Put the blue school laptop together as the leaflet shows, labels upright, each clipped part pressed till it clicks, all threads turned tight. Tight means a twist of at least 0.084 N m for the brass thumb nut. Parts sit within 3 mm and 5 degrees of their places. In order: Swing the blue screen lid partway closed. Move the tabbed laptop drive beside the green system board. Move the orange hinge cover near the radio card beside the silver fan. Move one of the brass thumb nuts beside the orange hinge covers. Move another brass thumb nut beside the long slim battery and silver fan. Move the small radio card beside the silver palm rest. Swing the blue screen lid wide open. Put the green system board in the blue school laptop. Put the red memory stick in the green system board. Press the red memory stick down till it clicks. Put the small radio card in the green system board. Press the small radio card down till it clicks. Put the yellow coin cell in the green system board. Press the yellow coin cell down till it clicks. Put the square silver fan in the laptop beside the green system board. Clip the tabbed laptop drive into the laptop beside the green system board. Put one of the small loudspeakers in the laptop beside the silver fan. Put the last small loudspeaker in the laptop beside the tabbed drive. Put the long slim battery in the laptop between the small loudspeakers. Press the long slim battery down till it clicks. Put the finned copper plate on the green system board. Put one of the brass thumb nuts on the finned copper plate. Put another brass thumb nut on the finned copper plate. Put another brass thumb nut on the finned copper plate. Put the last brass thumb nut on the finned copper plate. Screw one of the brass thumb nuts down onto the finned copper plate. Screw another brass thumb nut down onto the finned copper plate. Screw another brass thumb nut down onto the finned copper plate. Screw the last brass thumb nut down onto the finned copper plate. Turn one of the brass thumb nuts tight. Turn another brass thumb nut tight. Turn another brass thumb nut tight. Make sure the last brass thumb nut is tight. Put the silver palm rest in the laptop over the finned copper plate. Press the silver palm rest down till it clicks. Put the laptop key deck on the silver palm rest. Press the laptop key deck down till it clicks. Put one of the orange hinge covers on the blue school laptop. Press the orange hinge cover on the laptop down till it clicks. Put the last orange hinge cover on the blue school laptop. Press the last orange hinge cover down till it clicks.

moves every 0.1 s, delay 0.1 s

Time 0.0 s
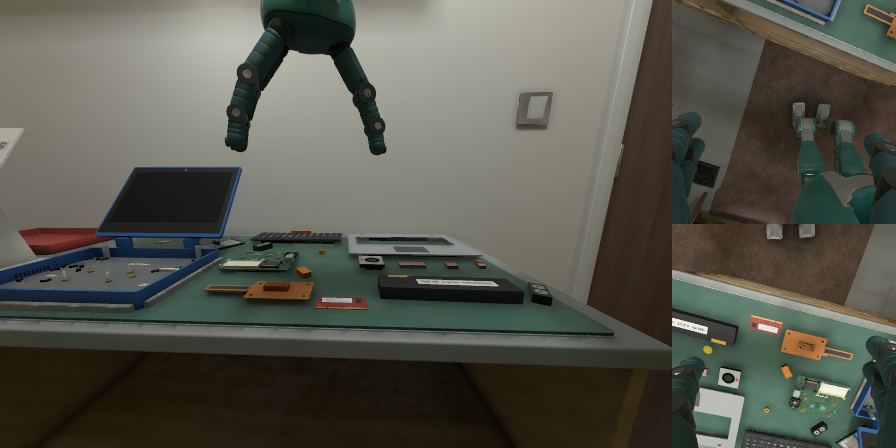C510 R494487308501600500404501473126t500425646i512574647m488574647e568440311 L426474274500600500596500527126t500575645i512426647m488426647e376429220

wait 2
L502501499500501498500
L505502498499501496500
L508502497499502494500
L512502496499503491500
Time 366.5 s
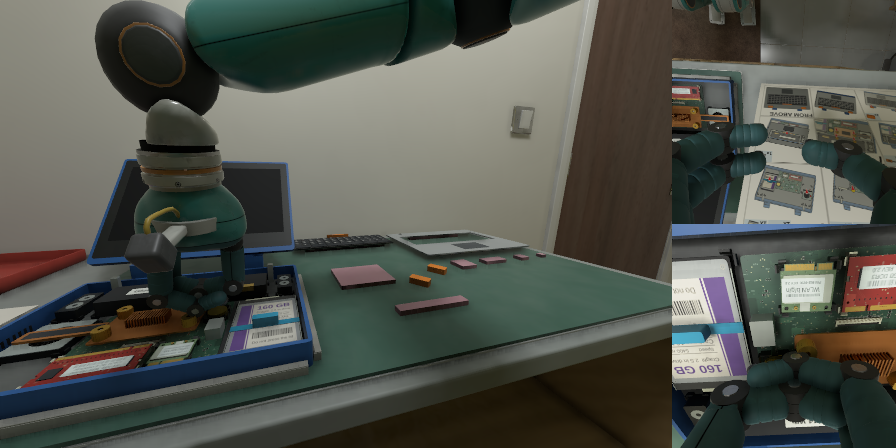C510 R466535303495598519403500474000t500525598i512487611m488489612e537452312 L400478267499600500404499474025t500522629i512480631m488480630e368445205

R495504491
R491503495
R489503501m500491487
R488504507t500503505
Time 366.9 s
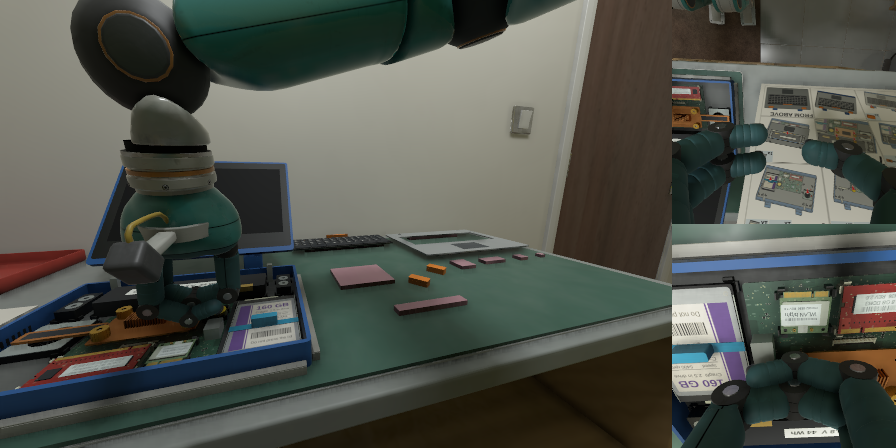C510 R465535300495598519404500473000t500525598i512487611m488489613e534453311 L400478267499600500404499474025t500522629i512480631m488480630e368445205

R493504513
R500505516
R508506512t500502506e506500502
R512506506t500503507e507499502
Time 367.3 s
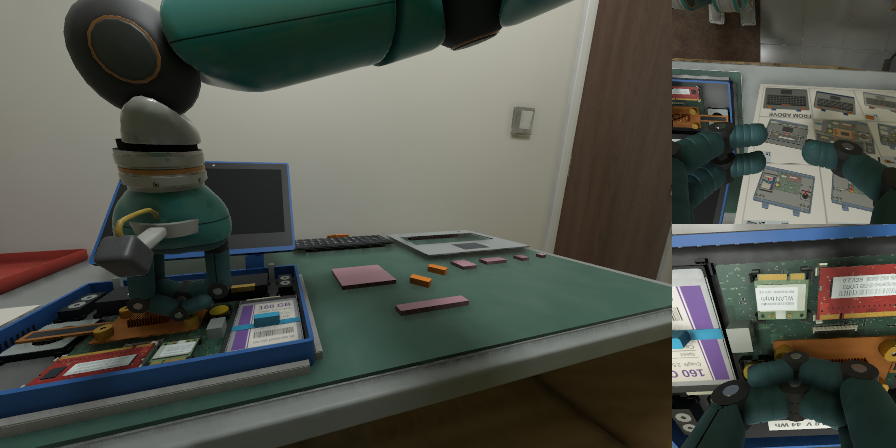C510 R463535303494598519404500474000t500525598i512487611m488489612e535452311 L400478267500600500404499474025t500522629i512480631m488480630e369445205

R512505500e507499502
R510505496e504500501
hold
Rt500502505
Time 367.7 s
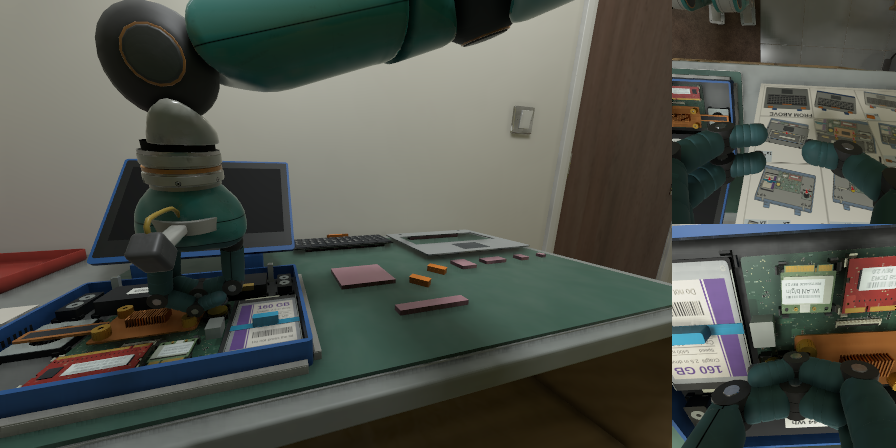C510 R466535303495598520403500474000t500526598i512488612m488489613e537452311 L400478267499600500404499474025t500522629i512480631m488480630e368445205

hold
hold
R501505495t500502507
R498505491t500503507
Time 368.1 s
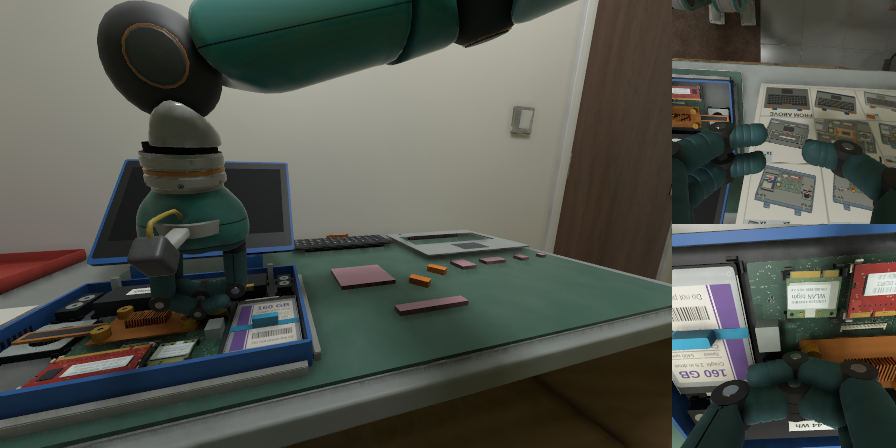C510 R467535303495598519403500474000t500525598i512487611m488488612e537452312 L400478267499600500404499474025t500522629i512480631m488480630e368445205

R494505491
R491505495
R489505501t500503504
R488505507
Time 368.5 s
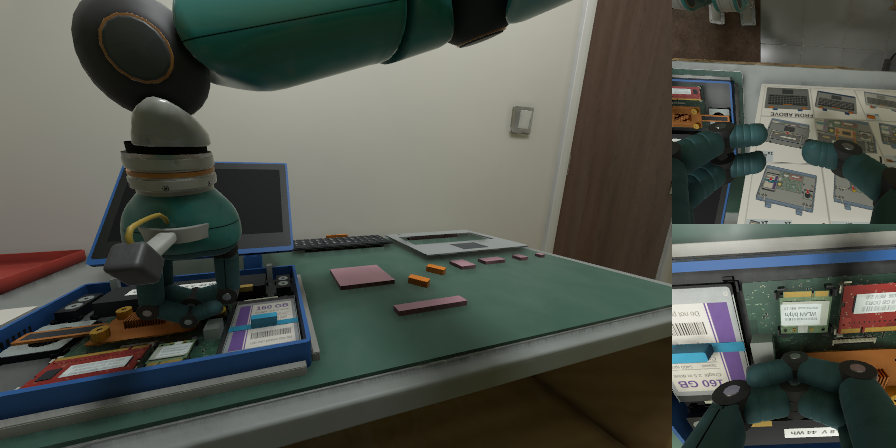C510 R465536300495598519404500473000t500525598i512487611m488489613e534452311 L400478267499600500404499474025t500522629i512480631m488480630e368445205

R492505513
R500506516t500503505
R509506513t500503506
R514506508t500503507
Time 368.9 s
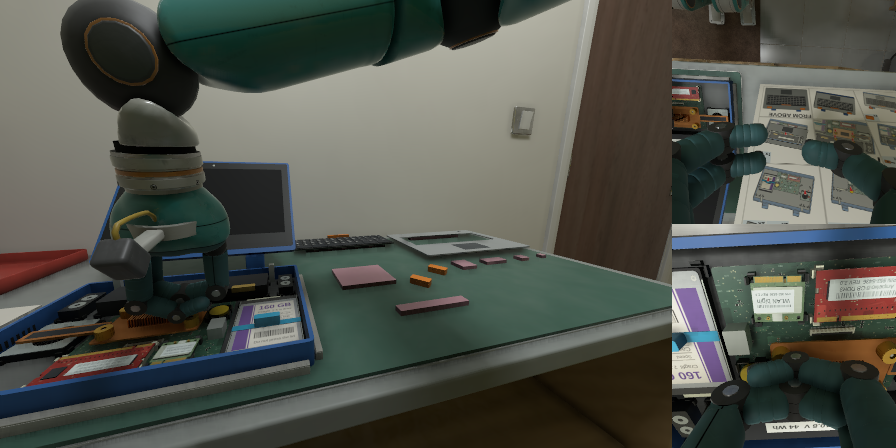C510 R462535303494598519404500474000t500525598i512487611m488488612e534453311 L400478267500600500404499474025t500522629i512480631m488480630e369445205

R513507500
R510506494
R506507490t500502505
R501506489
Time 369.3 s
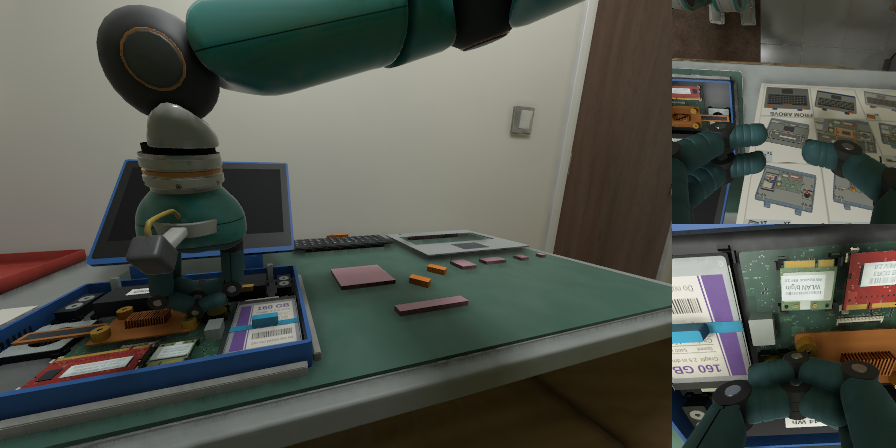C510 R466536303495598520403500474000t500526598i512488612m488489613e537452312 L400478267499600500404499474025t500522629i512480631m488480630e368445205

R495506490
R491505492t500503507e487500496
R489505497
R488505501m500491486
